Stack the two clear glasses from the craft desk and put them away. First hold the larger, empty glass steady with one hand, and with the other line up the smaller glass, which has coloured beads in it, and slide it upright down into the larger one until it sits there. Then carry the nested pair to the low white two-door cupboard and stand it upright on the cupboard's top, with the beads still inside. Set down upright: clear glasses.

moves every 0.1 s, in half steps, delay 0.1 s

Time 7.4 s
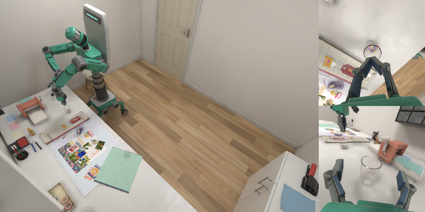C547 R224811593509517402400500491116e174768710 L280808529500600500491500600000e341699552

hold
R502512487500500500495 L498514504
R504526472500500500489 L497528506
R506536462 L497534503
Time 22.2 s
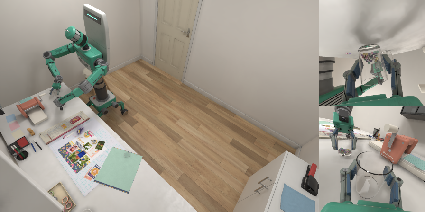C547 R225822579509518402400500491063e179777697 L254824557462560571412500452051e347747533

hold
L501508501499500501500
L501518501
L501518501
L500508503
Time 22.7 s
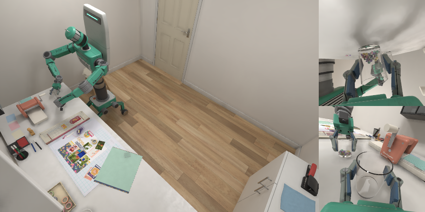C547 R225822579509518402400500491063e179777698 L254826557462560570412500452051e346748533

L500506503e497518500
L500506503500500500528e496514501
Le493510501
hold
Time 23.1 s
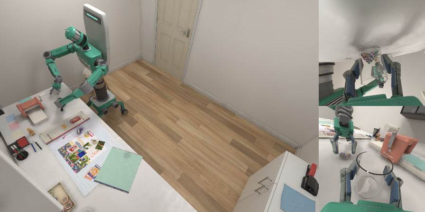C547 R225822579509518402400500491063e179777698 L254828557462560570412500452051e346751533

hold
hold
hold
L503494500
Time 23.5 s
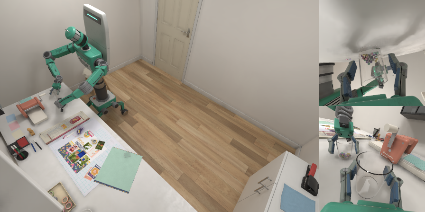C547 R225822579509518402400500491063e179777698 L254829557461560570412500452079e346751533

L511476485
L518454472499500499500
L520440468496496496503
L519440477492490491500
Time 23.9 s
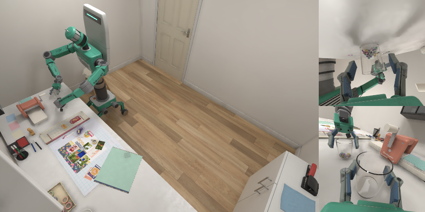C547 R226822579509518402400500491063e179777698 L257823553462560570412500452079e348748532

L515446486489484485500
L511452498485478478496e511434509
L509460510483476475500
L510468520483474475484
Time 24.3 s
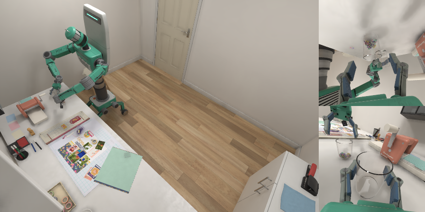C547 R226822579509518402400500491063e179777698 L259813550461570559420505441082e353735533

L510478529483474475500
L511488536484474477477
L511494542484476477500
L514498547483476475491
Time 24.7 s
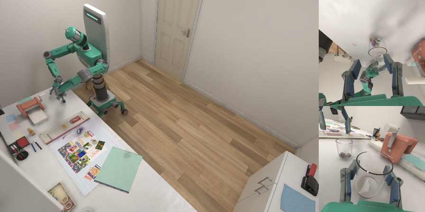C547 R225822579509518402400500491063e179777698 L262810556464583543434510426059e352718539

L515500549483476475500
L515502549483474475491
L515502549483474475500
L513502550483474475491
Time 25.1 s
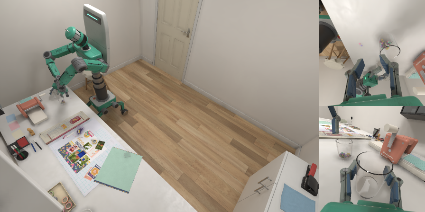C547 R225822579509518402400500491063e179777698 L265811565473592527450511414041e340701551

L514506547483474475500
L512512543483476475493
L508526536484476477500e413488591
L506540530483476478497e410508585
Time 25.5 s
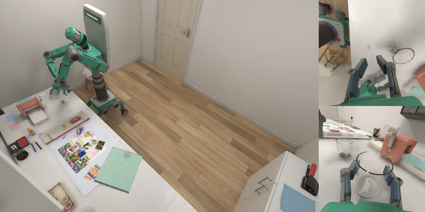C547 R225822580509517402400500491063e179777697 L267812574485598513466507406026e323689572

L503554521484476479500
L498554513487480482500
L497536506
L501512501497496497500
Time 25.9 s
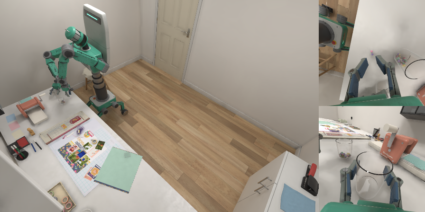C547 R225822580509517402400500491063e179777697 L267824578499600500484500401023e305692588

hold
hold
hold
hold
L501498499
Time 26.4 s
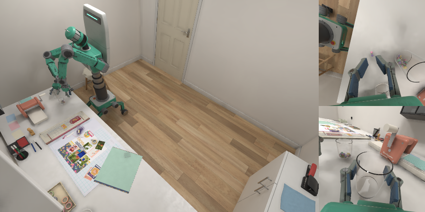C547 R225822580509518402400500491063e179777697 L267824578500600500485500401023e303694590

L503498497
hold
hold
hold
L503518500500500500497
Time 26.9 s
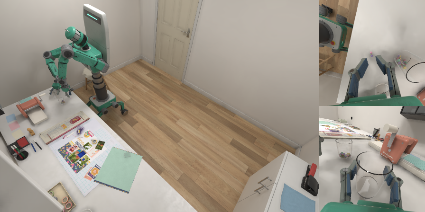C547 R225822580509517402400500491063e179777697 L267825578500600500485500401023e303694590

L503538500
L504542502
L504526502500502500500
L503516500
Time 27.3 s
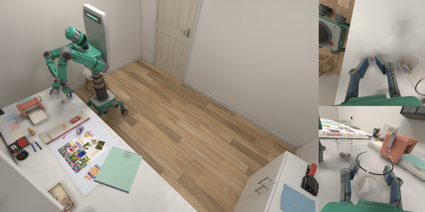C547 R225822580509518402400500491063e179777697 L267832578500600500485500401020e300698589

L503512500500500500500
hold
hold
hold
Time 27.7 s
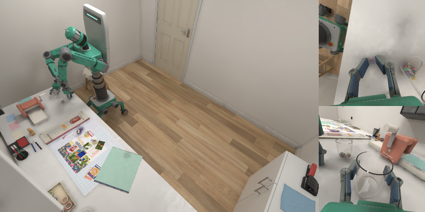C547 R225822580509517402400500491063e179777697 L267834578500600500484500401020e298701588

L503498500500500500487
hold
hold
hold
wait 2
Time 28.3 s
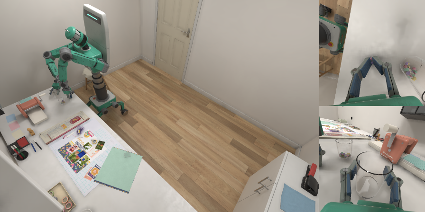C547 R225822580509517402400500491063e179777697 L267834578500600500484500401006e298701588

L501494499
L501490499
L501480501
L503468503
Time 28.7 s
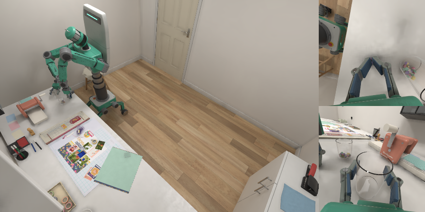C547 R225822580509517402400500491063e179777697 L267833578500600500484500401004e298700588

L503460500
L503456500
L503464500
L503480500
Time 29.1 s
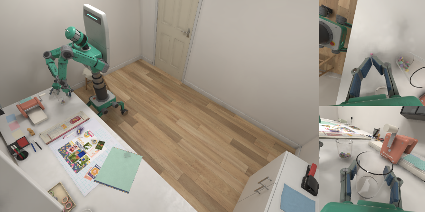C547 R225822580509517402400500491063e179777697 L267826578500600500484500401004e302695590

hold
hold
hold
L501514499500500500513e492516486
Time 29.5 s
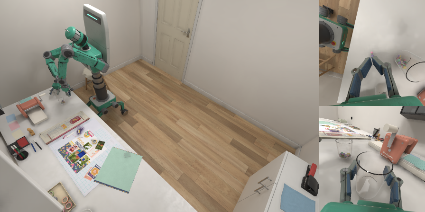C547 R225822580509518402400500491063e179777697 L267824578500600500484500401004e303693590

L501530499
L501538499
L503532500
L503522500
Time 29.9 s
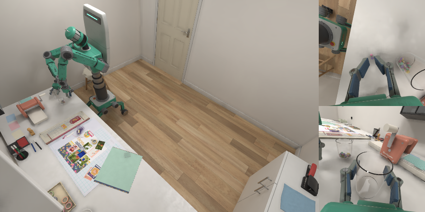C547 R225822580509518402400500491063e179777697 L267829578501600500484500401017e300697588

L503514500
L503510500
L503506500
L500502500
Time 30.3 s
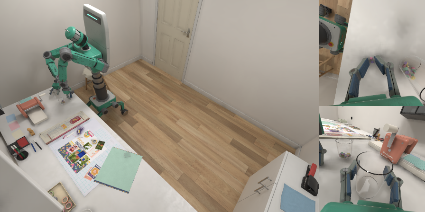C547 R225822580509518402400500491063e179777697 L267834578501600500484500401017e298701588

hold
hold
hold
L503500500501500501492
hold
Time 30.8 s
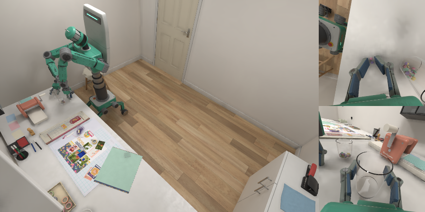C547 R225822580509517402400500491063e179777697 L267834578500600500484500401017e298701588

hold
hold
hold
hold
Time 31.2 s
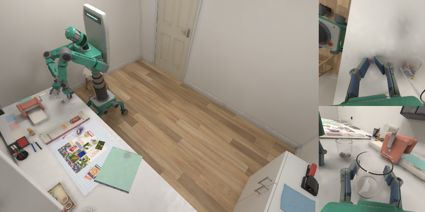C547 R225822580509517402400500491063e179777697 L267834578500600500484500401009e298701587

hold
hold
hold
hold
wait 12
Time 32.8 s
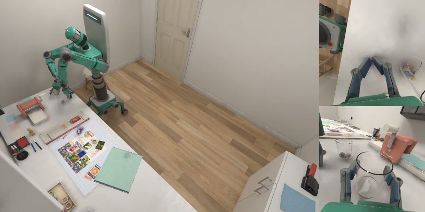C547 R225822580509517402400500491063e179777697 L267834578500600500484500401008e298701587

hold
hold
hold
hold
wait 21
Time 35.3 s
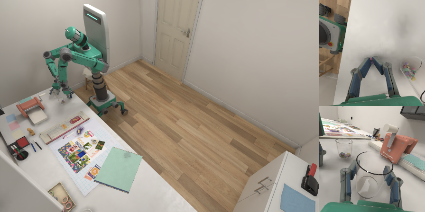C547 R225822580509517402400500491063e179777697 L267834578500600500484500401008e298701587

hold
L501496501
L501492501
L501484501
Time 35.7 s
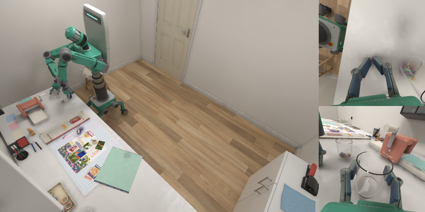C547 R225822580509517402400500491063e179777697 L267834578500600501484501401007e298701587

L503478500
L503472500
L503470500
L503478500
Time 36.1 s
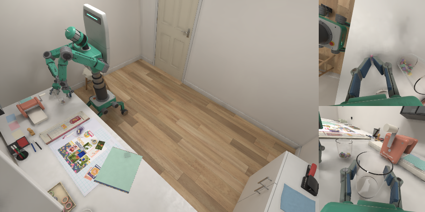C547 R225822580509517402400500491063e179777697 L267830578500600501484501401007e300698588

hold
hold
hold
L501490499499516501493
L500482497499530501500
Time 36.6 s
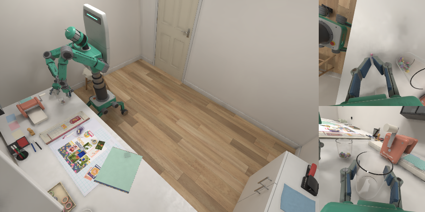C547 R225822580509518402400500491063e179777697 L267828578500600501484501401007e301696589

L500476497500538500500
L500476497500540500500e519494477
L502478496500540500500
L502478496500540500500
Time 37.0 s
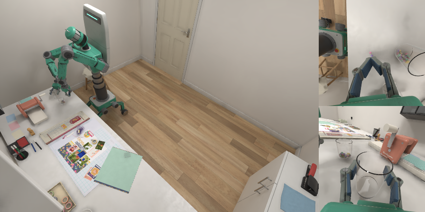C547 R225822580509517402400500491063e179777697 L266825577500600500464500407000e305694587

L500478497500542500500
L500476497500542500500
L500478494500540500500
L500478494500540500500
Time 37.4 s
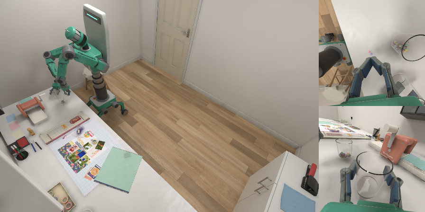C547 R225822580509517402400500491063e179777697 L266820576500600500435500424000e309692583

L500480494500540500500e520502471
L500482494500540500500e520504468
L499482493500540500500
L498484491500540500500
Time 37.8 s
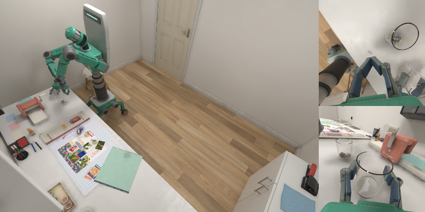C547 R225822580509517402400500491063e179777698 L266817575500600500418500442000e313691579

L496484493500540500500
L496484493500540500500
L498486491500540500500
L498486491500540500500
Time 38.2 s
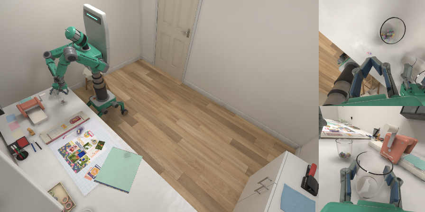C547 R225822580509518402400500491063e179777697 L265813573500600500404500472000e317692574

L498488489500540500500e517516465
L496490490500540500500
L496492490500540500500
L496490490500542500500
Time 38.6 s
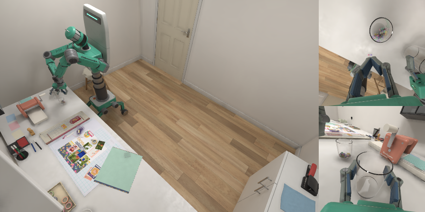C547 R225822580509518402400500491063e179777697 L263811571500600500400500500000e320694569

L496490490500542500500
L495494488500540500500
L495494488500540500500e511524471
L495494488501540501500
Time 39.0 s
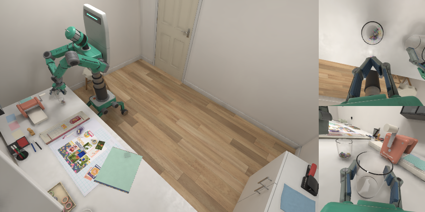C547 R225822580509518402400500491063e179777697 L262810569501600500405501530000e322696564

L495494486501540501500
L495496486499540501500
L493496487499540501500
L493498487500540500500
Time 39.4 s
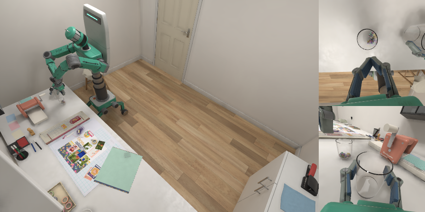C547 R225822580509518402400500491063e179777698 L261810566500600500415500553000e325700559

L494498484500540500500
L494498484500540500500e504528478
L494498484500540500500e504528478
L494498484500540500500e502526479
